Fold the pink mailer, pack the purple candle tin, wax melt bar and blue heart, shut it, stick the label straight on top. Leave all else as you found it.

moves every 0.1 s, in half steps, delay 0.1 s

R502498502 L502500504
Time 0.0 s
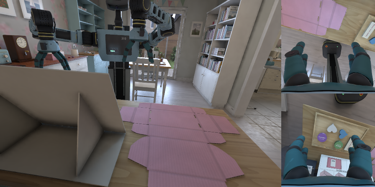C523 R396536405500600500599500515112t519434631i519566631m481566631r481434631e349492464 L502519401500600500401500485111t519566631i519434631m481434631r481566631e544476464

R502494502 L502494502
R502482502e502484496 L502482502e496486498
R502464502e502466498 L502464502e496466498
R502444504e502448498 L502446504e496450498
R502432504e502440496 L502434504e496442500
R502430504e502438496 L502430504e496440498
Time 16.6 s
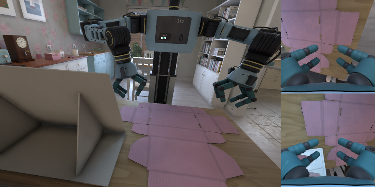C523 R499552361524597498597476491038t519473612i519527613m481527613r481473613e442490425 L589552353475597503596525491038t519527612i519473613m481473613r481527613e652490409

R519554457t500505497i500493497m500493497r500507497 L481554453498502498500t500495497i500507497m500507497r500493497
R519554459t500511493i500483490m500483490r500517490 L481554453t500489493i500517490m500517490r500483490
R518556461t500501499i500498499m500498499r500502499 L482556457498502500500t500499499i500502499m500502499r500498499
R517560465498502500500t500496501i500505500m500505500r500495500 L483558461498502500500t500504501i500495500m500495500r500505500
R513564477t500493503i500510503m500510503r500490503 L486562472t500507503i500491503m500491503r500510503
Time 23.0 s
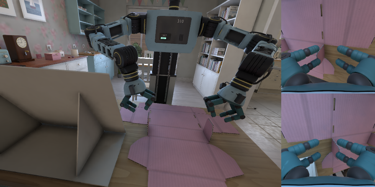C523 R508564362529595496595470488037t519474611i519526611m481526611r481474610e446496424 L582564353470596503595530489036t519527611i519474611m481474611r481526610e648496408

R507510656 L532510653503500493500
R508516652503498505500 L530514649503500493500
R507524642503498505500 L526524642
R508540607 L518542607
R509554568 L509556568
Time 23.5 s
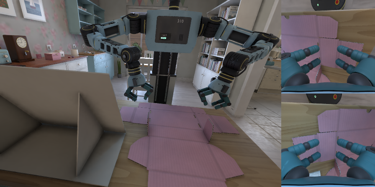C523 R509567393525597496596475489037t519474611i519526611m481526611r481474611e435495439 L589567383475597502596525488036t519527611i519474611m481474611r481526610e664494424

R507550533 L501550533
hold
hold
L499504504500500498500
hold
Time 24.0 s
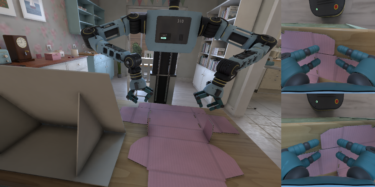C523 R510574398524597497596476489037t519474611i519526611m481526611r481474611e435498440 L589574389475597503596525488036t519527611i519474611m481474611r481526610e664496425

hold
hold
hold
hold
R500516502 L499516504
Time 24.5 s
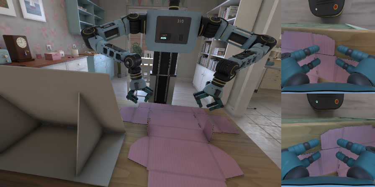C523 R510574399524597497596476489037t519474611i519526611m481526611r481474611e435498440 L589574389476597503596524488036t519527611i519474611m481474611r481526610e664496425

R500530502e510508490 L495530505
R502536502 L495536505e488512490
R504528501 L494528501
R506518501 L490516502
R511508502 L488508503
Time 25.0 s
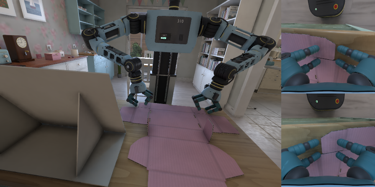C523 R510579399524597497596476489037t519474611i519526611m481526611r481474611e436499439 L588579389476597503596524488036t519527611i519474611m481474611r481526610e663498424

R515502501 L486502503
R516500500r500499500 L484500504
R514496499 L486494503
R510488500 L490488502
R508482500 L491482504
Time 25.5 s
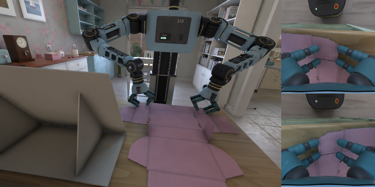C523 R512579398524597497596476489037t519473611i519526611m481526611r481473611e438500438 L586579390477597503596524488036t519527611i519474611m481474611r481527611e662499423

R508476500 L491476504
R513468501 L489468505
R516460500r500501499 L482460504t500499499r500499499
R526454498 L475456506
R534452498t500502498r500502498 L464452506
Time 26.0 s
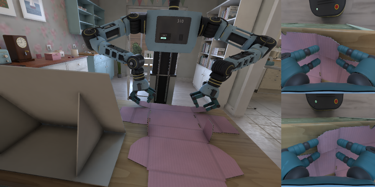C523 R513574398524597497596476489038t519472612i519526611m481526611r481472612e437499437 L585574390477597503597523489037t519527612i519474611m481474611r481527612e662498423

R546452496501500494500 L453452509501500506500
R556458495500500490500 L443458509503500512500t500498498r500498498
R566464493498500482500 L435466511502500520500
R572474492496500474500 L430476510504500526500
R574486491497500468500 L428486510503500532500r500501501
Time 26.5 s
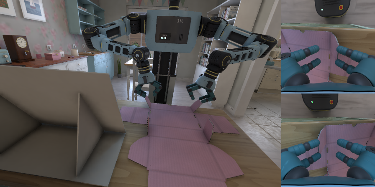C523 R523564397529596496595471489035t519476609i519526611m481526611r481476609e440498433 L575564391471596503595529489034t519524608i519474611m481474611r481524608e660497419

R570498492496500466500 L430498510504500534500t500502502r500502502
R562514494497500468500t500498503r500497503 L437514510503500532500t500503503r500503503
R552530494496500472500t500496503 L446528508504500528500
R538544497497500478500r500495504 L461544507503500522500t500505504r500505504
R526558498t500493504r500493504 L473556506e486524501
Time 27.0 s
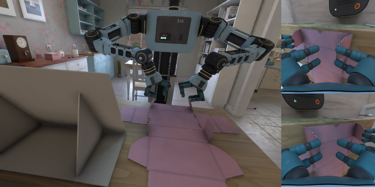C523 R535566396546589495588454490035t519475610i519526611m481526611r481476610e443503432 L563566392454589506588546490034t519524610i519474611m481474611r481524609e657502419

R518556500t500497502 L482558504500500510500r500506504
R511550504499500494500t500500499 L493550504t500501500r500503502
R507540505t500501499 L495540505t500500499
R503530503 L497530503t500499499r500501500
R502518502 L497520503
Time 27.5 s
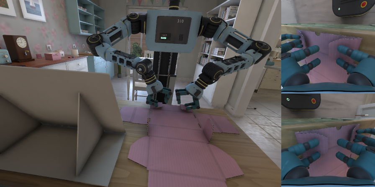C523 R537575395550587495586450490037t519474611i519526611m481526611r481473611e445507433 L561575393451587506586550490037t519527611i519474611m481474611r481528612e655505419

R498506500 L500508502
R484482504 L516482500
R464456506500500502500 L536456498500500498500r500502501
R436430508500500510500e455446518 L562430494500500490500
R415420513502500520500 L584420491498500480500
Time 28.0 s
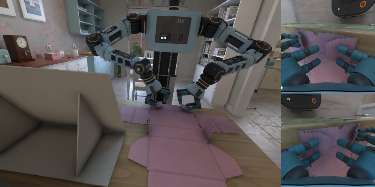C523 R535573396549587494586450490037t519474610i519526611m481526611r481473611e443506434 L564573392451587506586549490036t519526611i519474611m481474611r481527611e656504420

R394434512505500530500r500499500 L606434486497500470500r500500499
R379460507506500534500r500501499 L620460479496500466500
R372486486505500532500 L621484454497500468500r500499499
R372500461504500528500 L614500431498500474500
R377508438503500522500 L603508409499502478500
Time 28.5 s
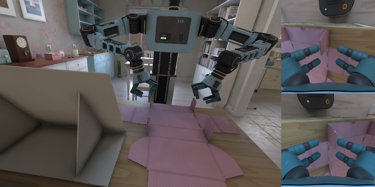C523 R511564395532595496594468489037t519474610i519526611m481526611r481473611e433494441 L586564386468595503594532489036t519526611i519474611m481474611r481526611e666493425

R382514424502500518500 L596514396498500482500
R389522418504500516500 L589522394498500484500
R398530421501500514500 L579530398499500486500e476500468
R422544438 L560544419498500490500
R449554456499500506500 L541554444
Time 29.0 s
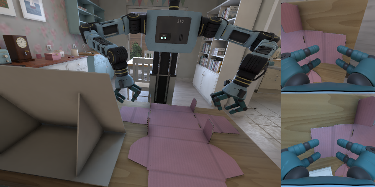C523 R492568382523597498597477488037t519474610i519526611m481526611r481473611e433492441 L602568369477597504597523488036t519526611i519474611m481474611r481526610e664493422

R472546476 L522546468
hold
R495512497
R500504502
hold
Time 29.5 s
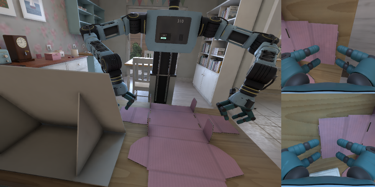C523 R487574377521598498597479489037t519474610i519526611m481526611r481473611e435495438 L605574363479598503597521488036t519526611i519474611m481474611r481526610e661495419

hold
hold
hold
hold
L498498500
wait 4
R500516500 L500516502
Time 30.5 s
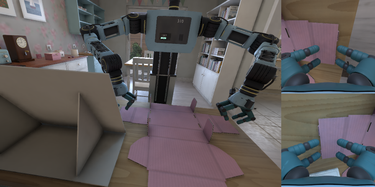C523 R487575377521598498597479488037t519474610i519526611m481526611r481473611e435495438 L605575363479598502597521488036t519526611i519474611m481474611r481526610e660495419

R498532500 L500532502
R500536500 L500536502
R500528500e508506490 L498530500
R506516501 L494516501
R511508502 L491508504
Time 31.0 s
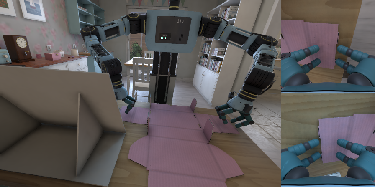C523 R487580377521598498597479488037t519474610i519526611m481526611r481474611e436496437 L605580362479598503597521488036t519526611i519474611m481474611r481526610e659497418

R515502501 L487502505
R516500500 L485500505
R515496501 L486494503
R511488502 L488488503500500500500
R511482502 L488482503
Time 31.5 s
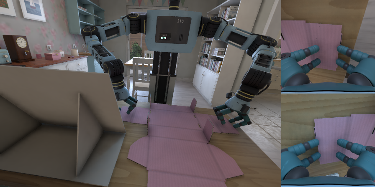C523 R489580377520598497597479488037t519473611i519526611m481526611r481473611e437496436 L603579363479598502597521489037t519527611i519474611m481474611r481527611e658498418

R510476500 L488474503
R515466501 L486466503
R520460499 L480458504
R531454499r500502498 L472454504
R538452497 L462452506t500498498r500497497
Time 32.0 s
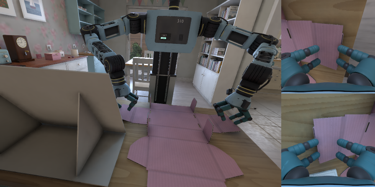C523 R490575376520598497597480488038t519472612i519526611m481526611r481472612e436495436 L602574363480598502597520489037t519528612i519474611m481474611r481528612e659496418

R550452495501498496500t500502498r500503497 L450454507501502506500
R562458494500498490500 L439458510502502510500
R572466492498498484500r500503497 L428466510502502516500t500498498r500497497
R576478493498498480500t500501499r500502498 L425478511504502520500
R576492493499500478500 L425492511505500521500
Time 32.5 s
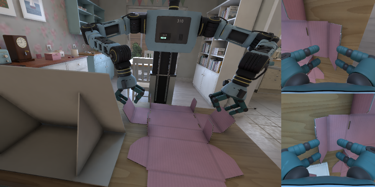C523 R498565375523597496596476488035t519475609i519526611m481526611r481475609e437493434 L593565364477597502596524488034t519524608i519474611m481474611r481524608e658494416

R574504493499498478500 L428504510505500521500t500502502r500501502
R562518494500500482500t500497503r500498502 L438518508502500518500r500502503
R550532495499500486500r500497504 L452530507501500514500t500504504r500503504
R540544497t500495504r500496504 L461542507t500505504r500505504
R533554499t500493505r500494505 L468552505t500507505r500507505e480520492
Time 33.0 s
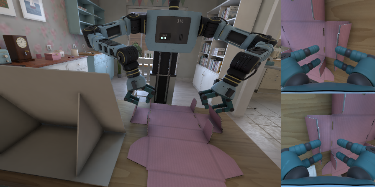C523 R511565374534594496593466489032t519479607i519526611m481526611r481479607e441496430 L581565365466594504593534489031t519521607i519474611m481474611r481521607e655497414

R524560499t500491506r500491506e522522487 L474560504t500509506r500509506
R516564500502500502500t500488506r500489506 L484562504502500500500t500512506r500511506
R514554499t500489505 L486554501500500500500
R513534501r500498500 L487534505r500502500
R509520504r500501499 Lt500502500
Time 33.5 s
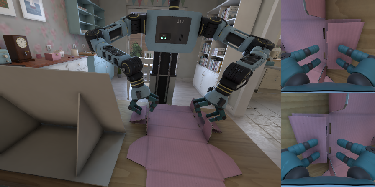C523 R516575373534594497593466489039t519471613i519526611m481526611r481472612e445501428 L576575365466594505593534489038t519529613i519474611m481474611r481528612e650501412

R503508505t500497500 L497508507r500499499
R491482504t500498499r500501499 L511482502r500499499
R475454506 L524454499500500500500t500502500
R457424508499500504500t500498499 L544424496499500496500
R447408512500500508500 L553406498498500492500t500501500
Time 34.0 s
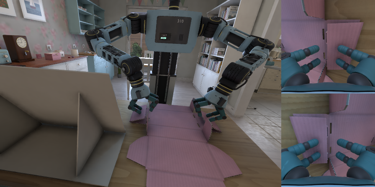C523 R514571374534594496593466489038t519472612i519526611m481526611r481473611e443499429 L579571366467594504594534489038t519528612i519474611m481474611r481527611e652499413

R455408516501500514500t500498499 L548408504499500486500t500501499
R470422521502500518500t500499499 L533422511498500482500t500500499
R485446516502500516500t500500499 L517446513498500484500t500499499
hold
hold
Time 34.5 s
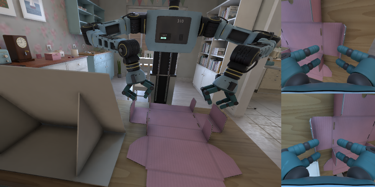C523 R508558376526597496596474489037t519474611i519526611m481526611r481473611e439493431 L585558367475597503596526489036t519527611i519474611m481474611r481527611e657494415

Rt500500501
Rt500500501
hold
R502498500500500502500 L495498503500500498500t500497498i500503498m500503498r500497498
R508498482497500507500 L469496509500500492500
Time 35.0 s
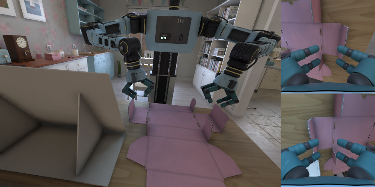C523 R507557376524597497596476489037t519474611i519526611m481526611r481473611e439493431 L585557367476597503596524488036t519527611i519474611m481474611r481527611e657493414

R515498458491502514500t500500499 L435496519498500484500t500500499i500499500m500499500r500499500e447502455
R523498427484502522500e552498439 L390496529498500472500t500496498i500506497m500506497r500494497
R528500406479502527500 L360502536496500466500t500499500i500500499m500500499r500500499
R529500393478504532500 L357534537494500466500t500495498i500507497m500507497r500494497
R531504393476504532500 L370570533496500472500t500501501i500499501m500499501r500501501
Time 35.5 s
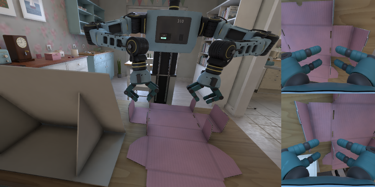C523 R510558365513599490598486489037t519474610i519526611m481526611r481473611e445493423 L570557370490599502599511488028t519523609i519478608m481478608r481523608e646494406

R527518412479504527500 L404602528496500482500r500501501
R522530435484502520500 L437614520t500502501
R514542464 L466600514
R507546484494500508500 L486580509
R503546495 L495560505
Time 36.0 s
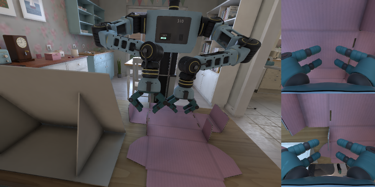C523 R514562350499598481599499488037t519474610i519526611m481526611r481473611e459494413 L554575374500600501599500488029t519523609i519477609m481477609r481523609e624502400

R502542500 L500546502
R500532500 L500530502
R500518502 L502516502
hold
hold
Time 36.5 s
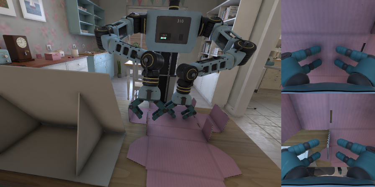C523 R514569350497598480599500488037t519474610i519526611m481526611r481473611e462497413 L553581375500600500599500488029t519523608i519477609m481478609r481523608e622505401

hold
Lt500500501i500499501m500499501
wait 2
Lt500500502r500501502
R502500498
Li500499502m500499502
hold
Lm500499502
hold
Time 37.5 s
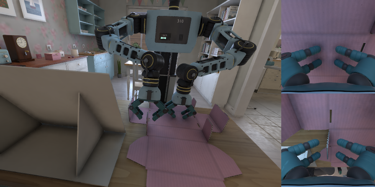C523 R515569350497598479599500488037t519474610i519526611m481526611r481473611e462497413 L553581375500600500599500488029t519523609i519477609m481477609r481523609e622505401

Lt500501502r500502502
Lm500498502
Rm500495504r500505504
hold
Rm500495504r500505504
Rm500495503r500505503
Rm500494503r500506503 Li500498502
Rm500493501r500507501
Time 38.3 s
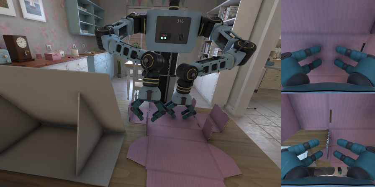C523 R515569350497598479599500488037t519474610i519526611m481520616r481480616e462497413 L553581375500600500599500488029t519523609i519477609m481477609r481523609e622505401

Rm500492500r500508500
Rm500491499r500509499 Lr500502503
Rm500491498r500509498
Rm500491497r500509497 Lr500503503
Rm500491497r500509497
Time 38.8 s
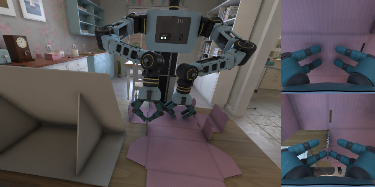C523 R515569350497598479599500488037t519474610i519526611m481508616r481492616e462497413 L553581375500600500599500488029t519523609i519477609m481477609r481522609e622505401

Rm500491497r500509497 Lt500502502
Rm500491496r500509496 Lm500497502r500503502
Rr500509495
Rm500491495
Lr500504502
R500500502
R501496506
R503492512
R505486521
R507484531
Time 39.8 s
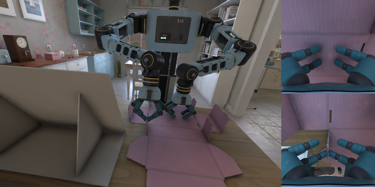C523 R515569350497598479599500488037t519474610i519526611m481507617r481493617e462497413 L553581375500600500599500488029t519523609i519477609m481477609r481523609e622505401

R507482541
R509484547e479490509 Lt500502502
R512488553
R513492557
R514500560 Li500497502
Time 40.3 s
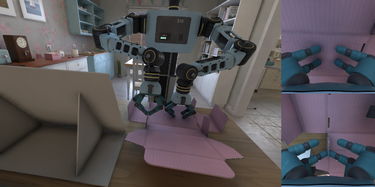C523 R516566357497598479599500488037t519474610i519526611m481507617r481492617e458496414 L553581375500600500599500488029t519523609i519477609m481477609r481523609e622505401

R512510563
R510520561
R509528559
R507534550
R505538542 L503508497
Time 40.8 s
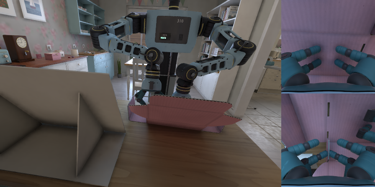C523 R518567369497598478599500488037t519474610i519526611m481507617r481493616e454498418 L553581375500600500599500488030t519523609i519477609m481476609r481523609e622505401

R504536528 L503482497
R502532520 L506450499498500500500i500497501m500499501
R500524510 L514406507486500501500e542456488
L523376519472500502500t500499499i500501499m500501499r500499499
L541376536450500505500i500502499m500502499r500497498
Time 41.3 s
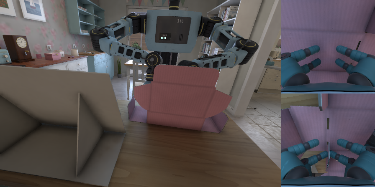C523 R519572374497598479599500488037t519474610i519526611m481507616r481494615e454500419 L554573375499600497599500488034t519525611i519474610m481475610r481526611e627501400

L557396551430500508500t500499498
L569428560416500509500
L575458567408500511500
L577480569407500513500
L573496568405500515500
